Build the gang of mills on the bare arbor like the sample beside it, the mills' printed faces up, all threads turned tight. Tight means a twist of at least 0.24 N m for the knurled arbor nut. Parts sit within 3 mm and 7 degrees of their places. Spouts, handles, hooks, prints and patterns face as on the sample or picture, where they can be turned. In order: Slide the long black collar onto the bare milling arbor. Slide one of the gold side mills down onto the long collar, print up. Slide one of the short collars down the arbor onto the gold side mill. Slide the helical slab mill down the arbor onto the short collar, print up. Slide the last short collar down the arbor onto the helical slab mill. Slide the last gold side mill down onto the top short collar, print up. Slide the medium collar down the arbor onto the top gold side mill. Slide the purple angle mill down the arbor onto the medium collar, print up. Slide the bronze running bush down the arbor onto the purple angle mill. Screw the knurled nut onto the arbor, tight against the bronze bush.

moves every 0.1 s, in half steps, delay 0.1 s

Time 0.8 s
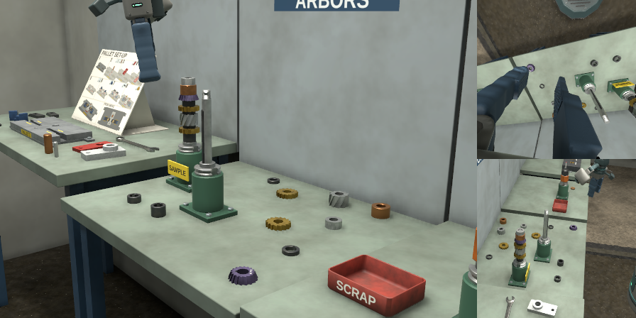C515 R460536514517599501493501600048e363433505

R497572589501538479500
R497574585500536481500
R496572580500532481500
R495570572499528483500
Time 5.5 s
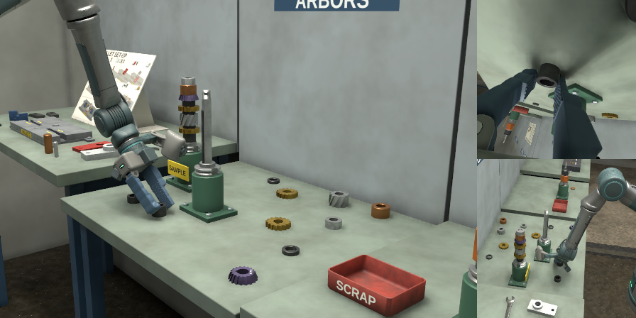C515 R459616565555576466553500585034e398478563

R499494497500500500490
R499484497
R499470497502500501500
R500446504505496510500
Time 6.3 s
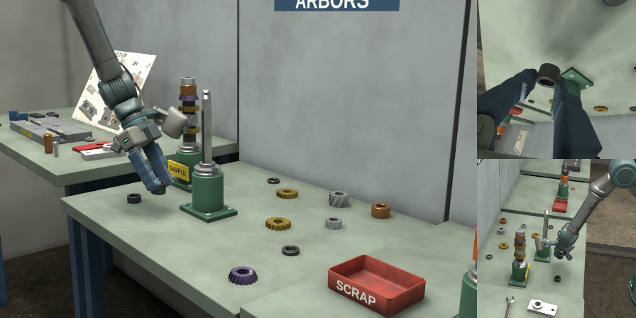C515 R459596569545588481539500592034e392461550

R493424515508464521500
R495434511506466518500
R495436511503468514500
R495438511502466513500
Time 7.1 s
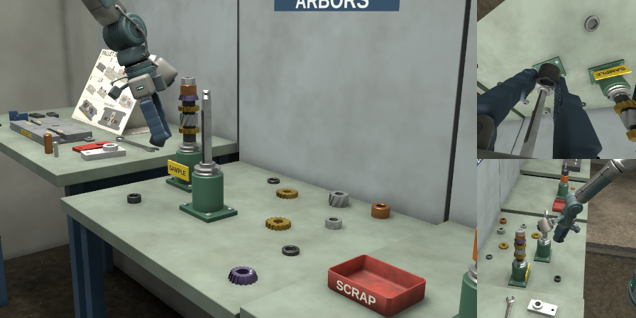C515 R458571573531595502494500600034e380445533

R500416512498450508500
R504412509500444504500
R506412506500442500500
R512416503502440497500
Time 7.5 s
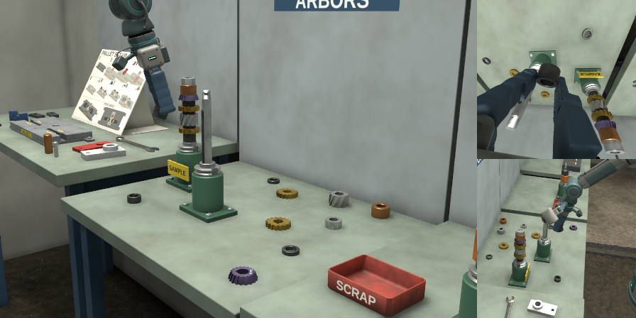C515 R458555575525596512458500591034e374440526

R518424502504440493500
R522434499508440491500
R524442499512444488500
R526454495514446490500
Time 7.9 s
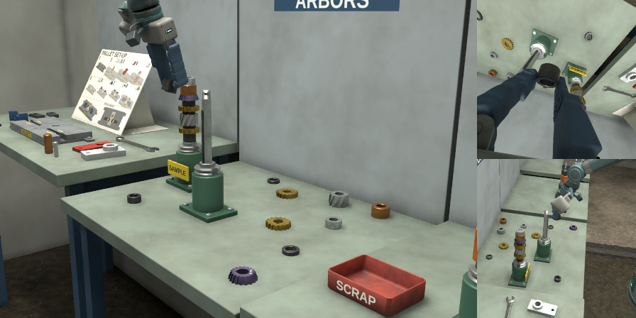C515 R463540575523593529423499564034e372437520

R532462494515448488500
R536470492516450489500
R539478491521450489500
R541488487524448491500
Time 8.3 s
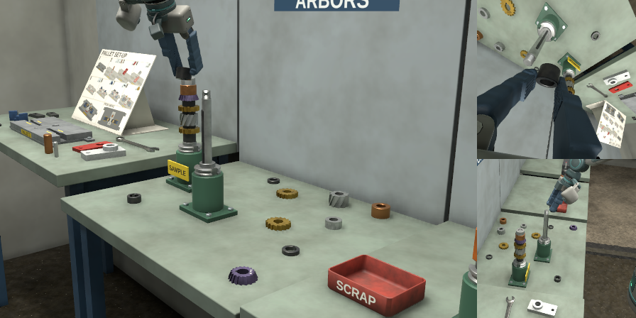C515 R469535574517588544407500537034e377439517

R545496488526448492500
R540504489524454496500
R530508490521462496500
R514512492514476497500
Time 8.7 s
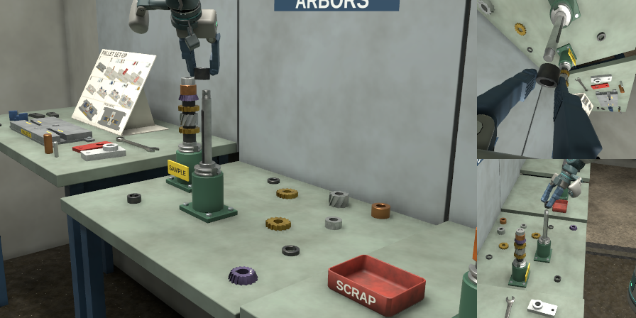C515 R478536572503579561400499505034e391446514

R503510495508486498500
R497506501
hold
hold
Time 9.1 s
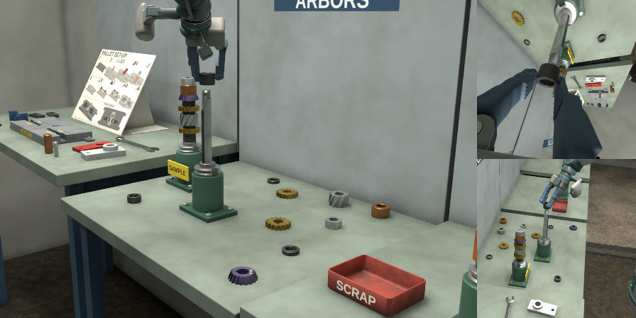C515 R479538571499576564400500499034e394448513

hold
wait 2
R496496502
R495496504
hold
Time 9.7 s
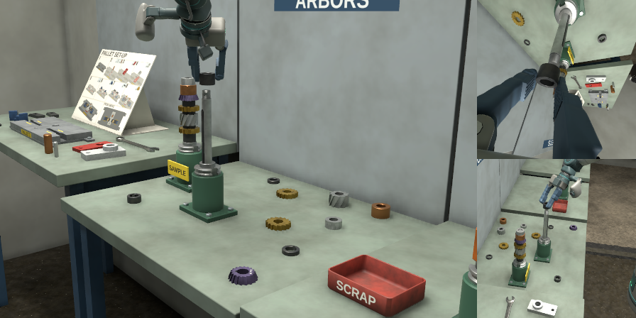C515 R478538572499577564400500499034e394448513

hold
hold
R495500497
R494504499501500498500
R494506499
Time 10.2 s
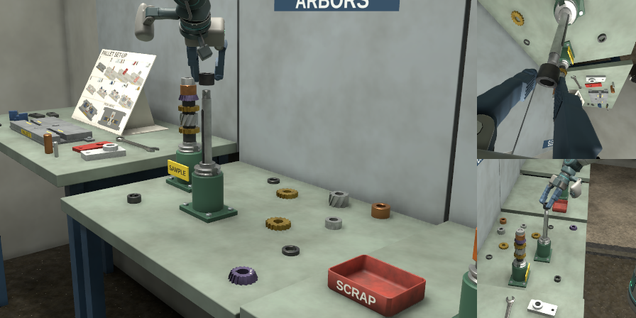C515 R478538571500576565400500499034e394448513

R496508500
R497512498
R497516498
R497518501
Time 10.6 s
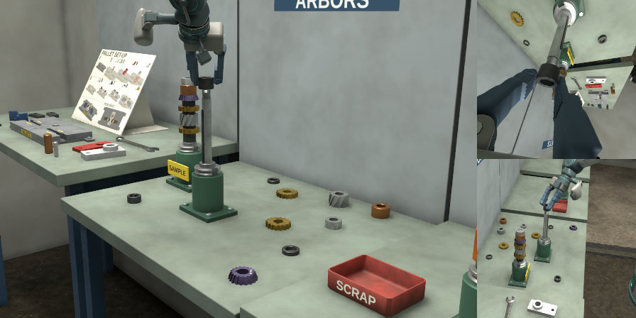C515 R478542571500576565400500499034e395449513

R497520501
R497520501
R496522500
R496526500
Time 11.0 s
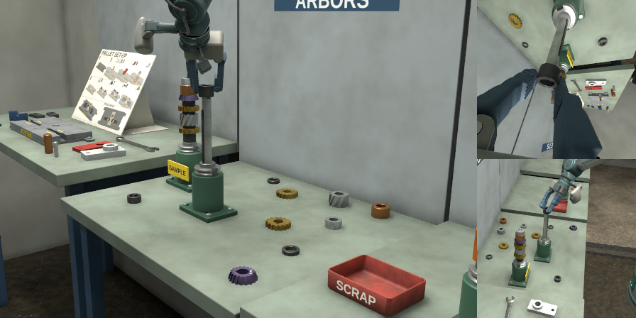C515 R478546571500576565400500499034e396450514

R497530501
R496532500
R496524500
R496518500
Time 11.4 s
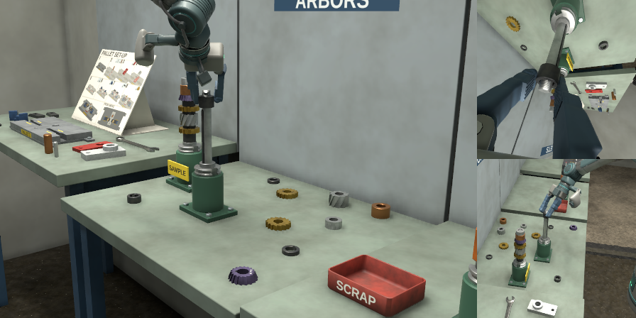C515 R478552571500576565400501499034e399452514

R496510500
R496504500
hold
R496498500
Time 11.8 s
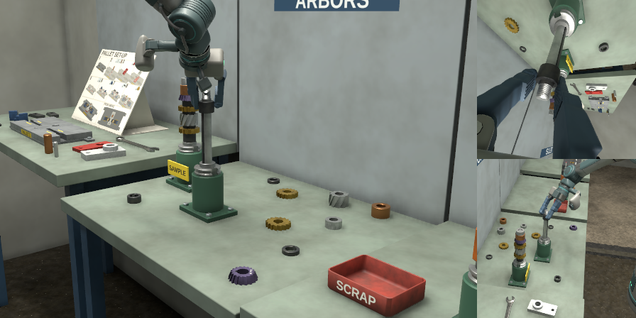C515 R478554571500576565400501499034e400453514

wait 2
R496510500
R496522500
R496540500
R496550500
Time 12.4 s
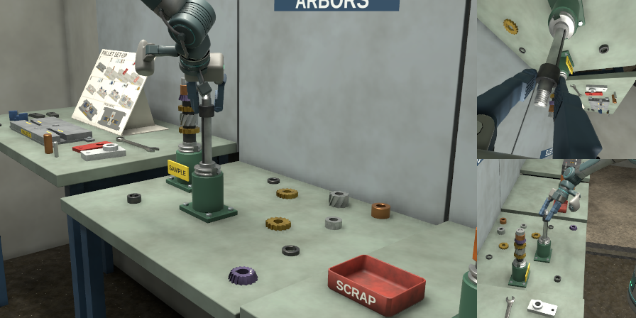C515 R478558571500576565400501499034e401454515

R496568500
R496582500
R494590499
R494588499
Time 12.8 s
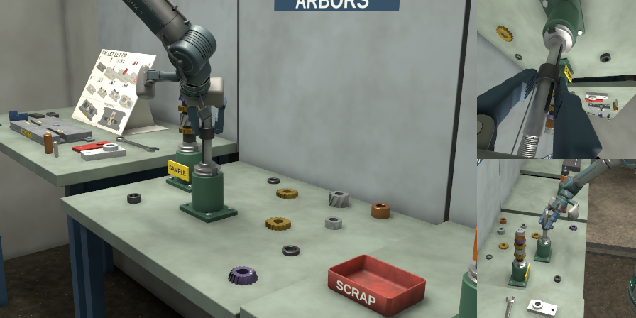C515 R478574571500576565400501499034e408461516

R494564499
R494536499
R494514499
R494506499
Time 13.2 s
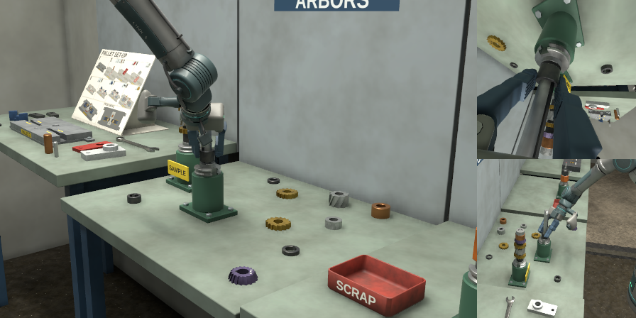C515 R478584571500576565400501499034e413466517

R494502499
R494500499
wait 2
R494500499497500501513
hold
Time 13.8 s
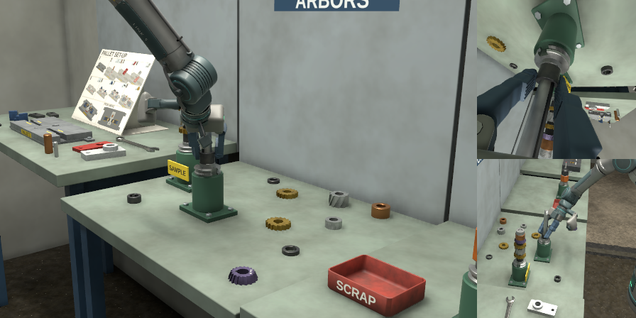C515 R478584571500576565400501499034e413466517

hold
R494500499500500500500
R497496501
hold
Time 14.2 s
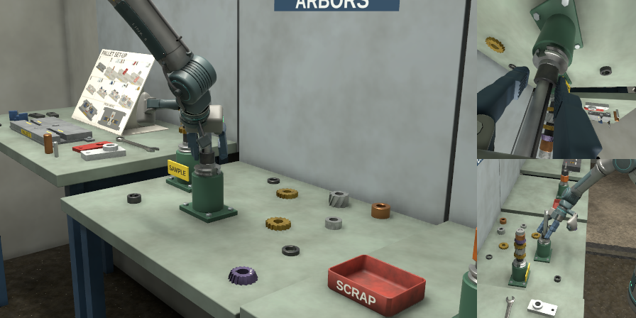C515 R478585571500577564400501499048e413466517

R496494502
R494492501
R494484491
R495472474
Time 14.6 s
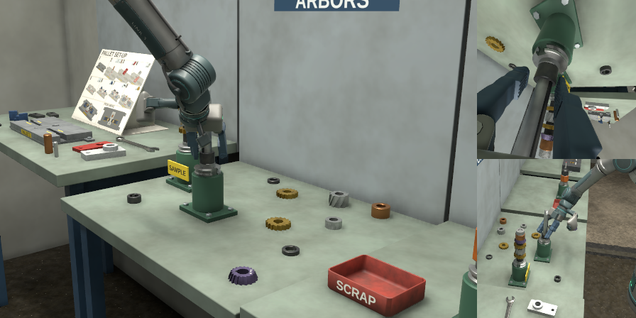C515 R477583571500577564400501499048e412465517

R498452454
R500434443
R498418450
R499408467
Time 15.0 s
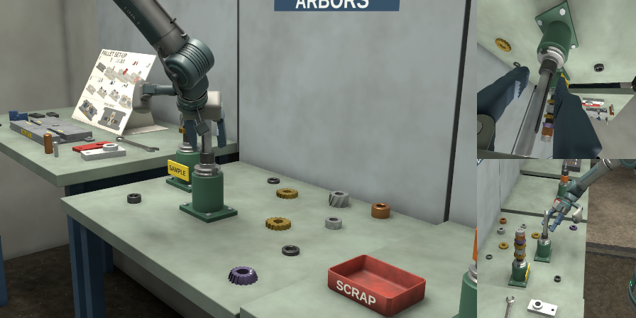C515 R477572561500576564400501500048e407458511

R498400485
R500396493
R498402496
R499414497
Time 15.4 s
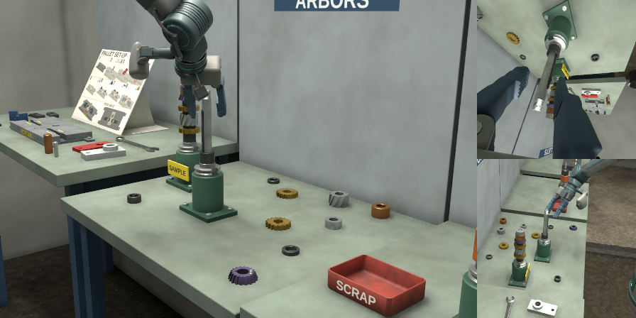C515 R477552558500577564400501500048e398450509

R497434501
R499450502
R496470502
R497486501
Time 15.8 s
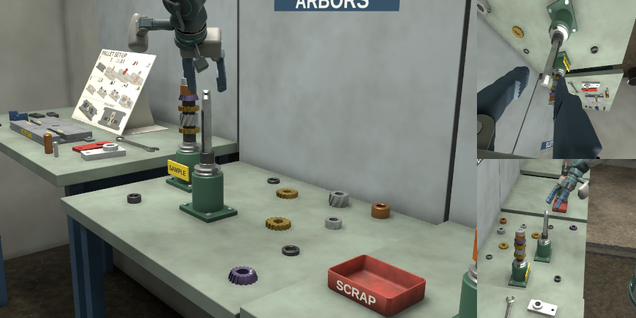C515 R477542558500577564400501499048e393447508

hold
hold
hold
B502498500
B508491500
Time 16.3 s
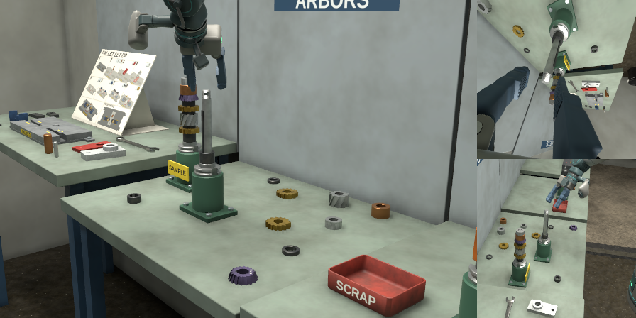C515 R477542558500577564400501499048e394447508

B518481500
B527470500
R504500498502500501500 B535461500
B541455500
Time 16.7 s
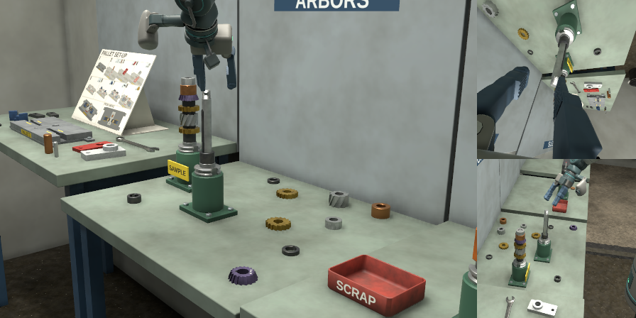C515 R488542555500577564400501499048e407448503

B545451500
R497496498 B546450500
B545450501
B542453501
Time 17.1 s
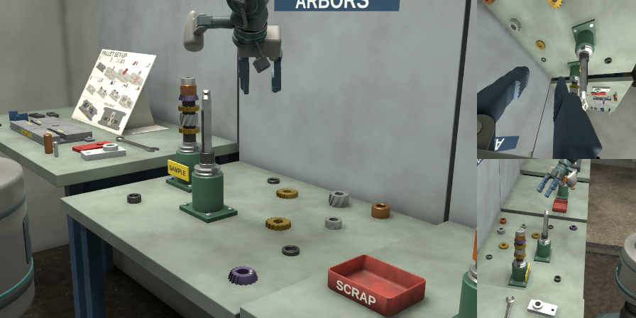C515 R513542545500576565400500499048e432447494

B537459500
B530467500
B521477500
B511488500
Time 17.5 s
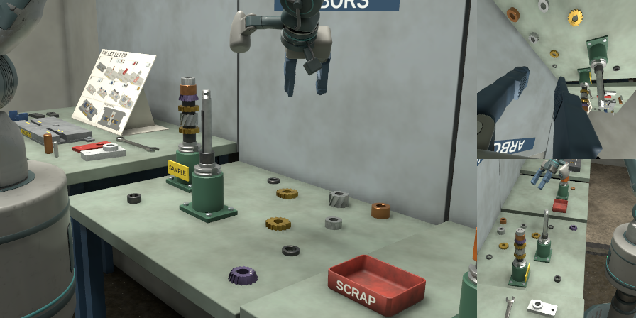C515 R532542538500576565400500499048e449447488

hold
hold
hold
hold
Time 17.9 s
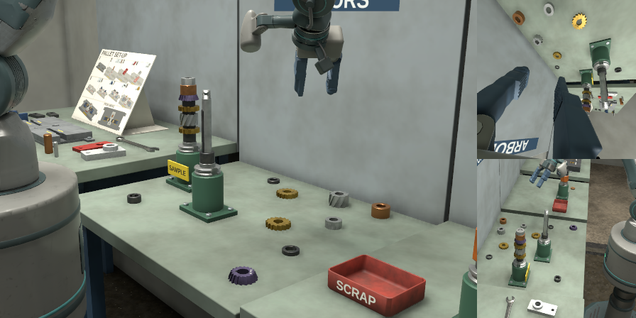C515 R534541538500576565400501499048e451447487

hold
hold
hold
R496508518500502500523
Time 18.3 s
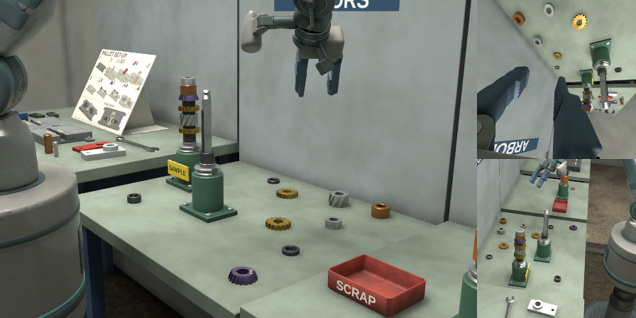C515 R534542538500576565400500499048e451447487

R496520537499506502500
R498538560498510503500
R502550569498514503500
R504564578498516503500
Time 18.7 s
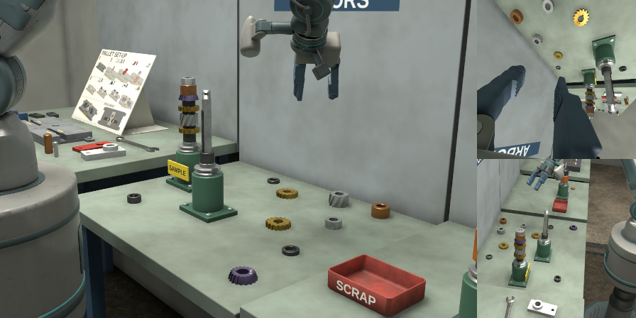C515 R535547546502577564400499504071e453450492

R505570580498518503500
R505574583499520502500
R502576584501520503500
R498576583501518503500
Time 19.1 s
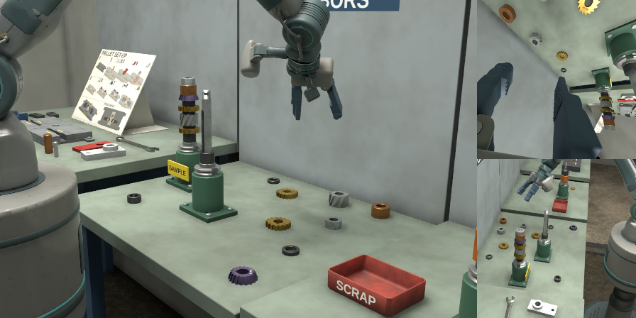C515 R536562562507578562401496516071e458456502

R496576582501516503500
R490576581501514503500
R487578579502514501500
R482576578502514501500
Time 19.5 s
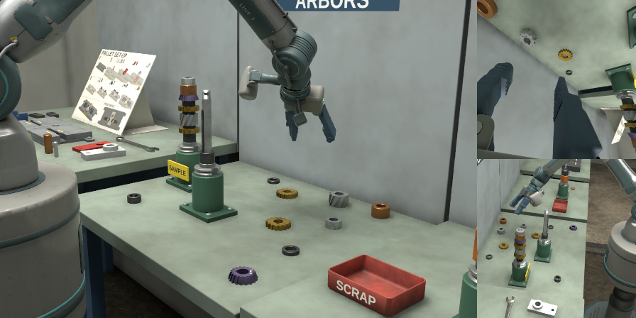C515 R536578579512578562404493527071e463464513

R480576579504512500500
R475576579504512500500
R473576575503510499500
R472568565502508501500
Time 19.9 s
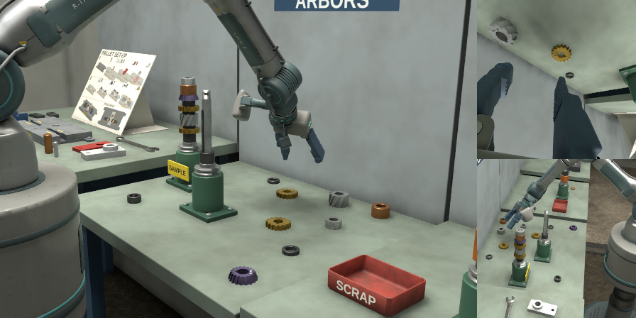C515 R532594595516577562407492535071e466475525

R475558553
R482544536503502499500
R488530523
R495514509
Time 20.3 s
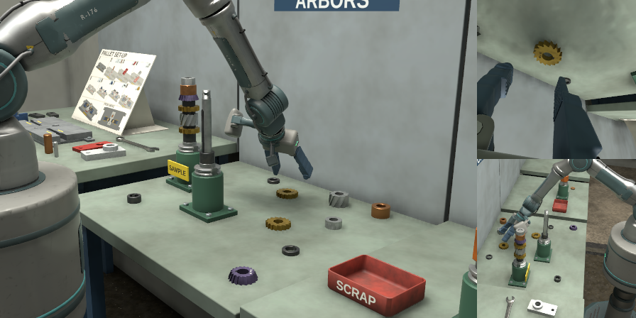C515 R528605605518576562408491537071e466482532

R497502501
hold
hold
hold
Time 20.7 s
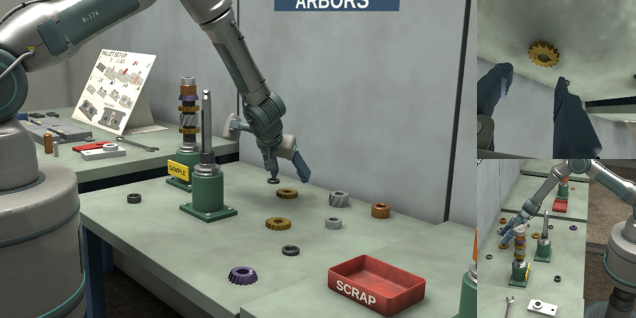C515 R527606606518576562408491537071e467483532

hold
hold
R499498497
hold
hold
R499496497
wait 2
R497510501
R499526502
R499540502
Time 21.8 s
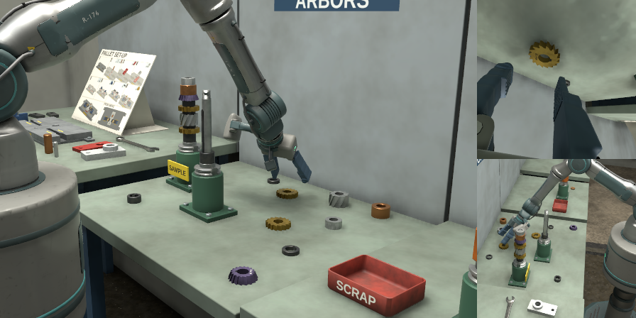C515 R528608606518576562408491537071e467485533

R500540500
R497534498
R497522498
R497510498
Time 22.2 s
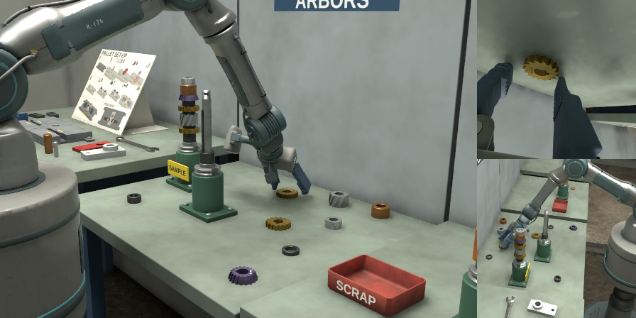C515 R528616606518576562408491537071e469490534

hold
hold
R498496499500502500460
R498496499500502500460
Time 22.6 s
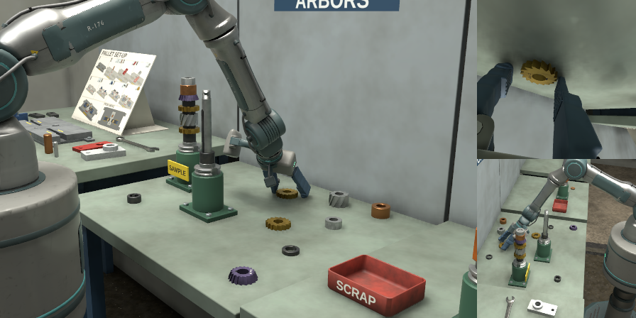C515 R528617606518576562408491537071e470490534

R498496499500500500460
hold
R499498497500500500460
R499498497500500500490
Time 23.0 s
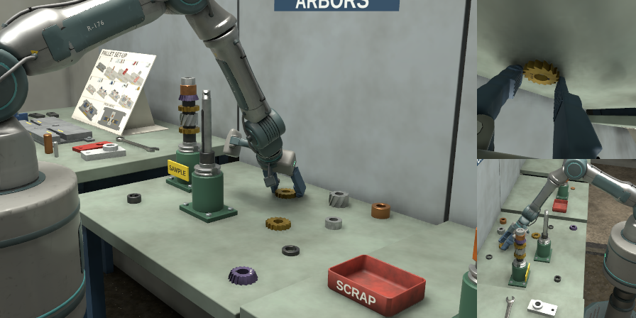C515 R528617606518576562408491538057e469490534

R499496497500500500490
R498484499500500500490
R498468499
R490442496498500499500
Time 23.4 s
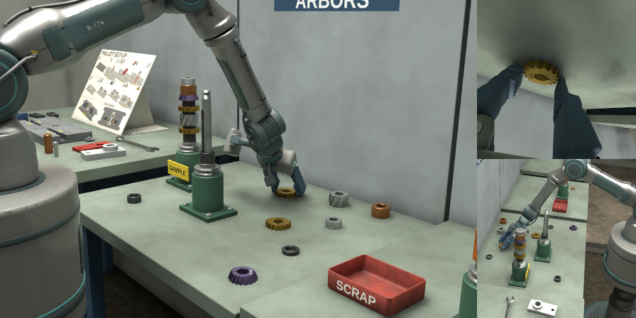C515 R528614606518576562408491538057e469488534

R479424492496500500500
R469406490494500501500
R459398486491498504500
R454394483491492504500
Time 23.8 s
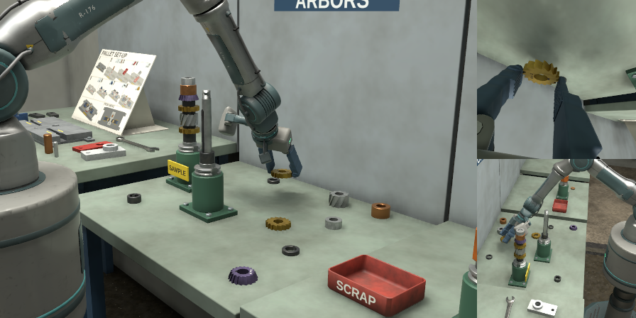C515 R522598605517579559408491538057e461474531

R452394480491486504500
R451396477491480504500
R451396477490476505500
R450396474489472503500
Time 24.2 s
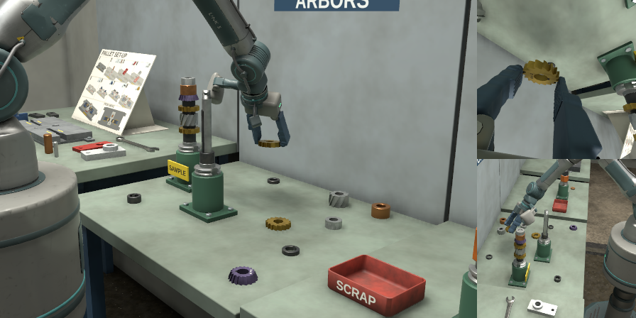C515 R513577601508583556404491527057e451459524

R451396470491468504500
R451398465492464502500
R450400460494460501500
R447404453499454502500
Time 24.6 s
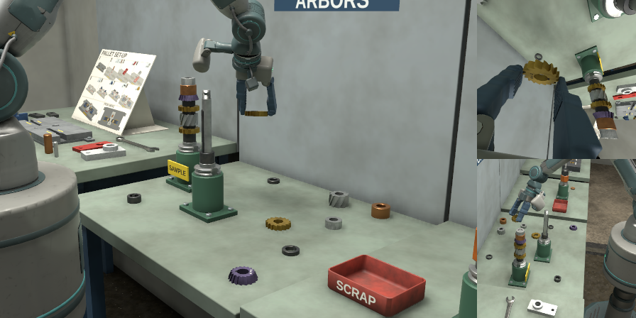C515 R502555593494586551400492501057e442448516

R442408445502452501500
R438420436506448501500
R433432430510448504500
R425448423512448507500
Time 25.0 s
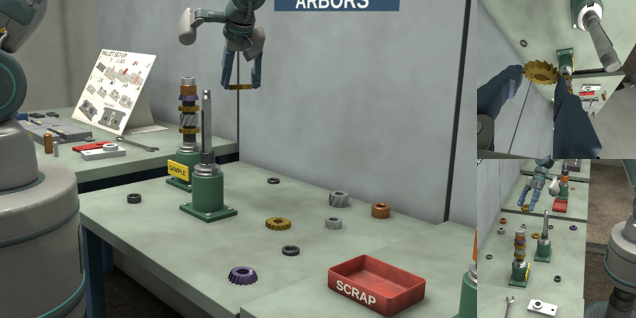C515 R491542583478584550405492471057e434441507

R423462419514448508500
R426478426514454508500
R439492439513462510500
R460504461507474507500
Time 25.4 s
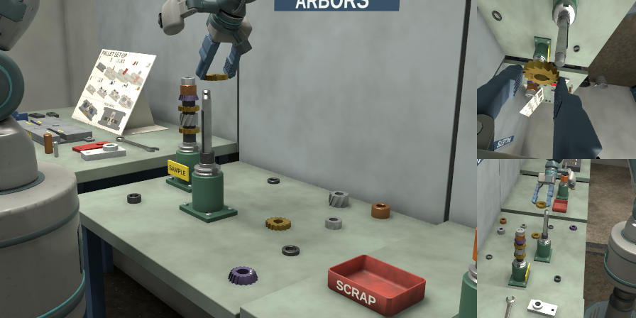C515 R477537569459578548418492443057e431438501

R479510480504484505500
R491508492
hold
hold
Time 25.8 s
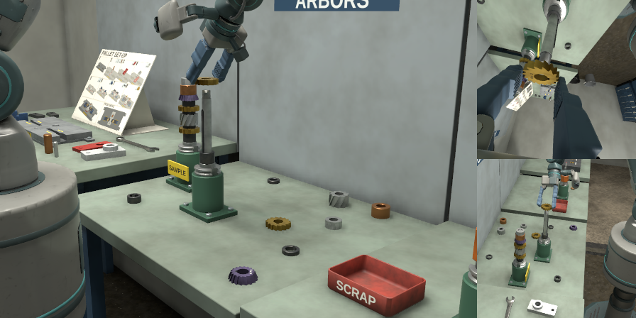C515 R474539567454576546423491437057e432439501

hold
hold
R499500497
R500504496501502498500
R500508496
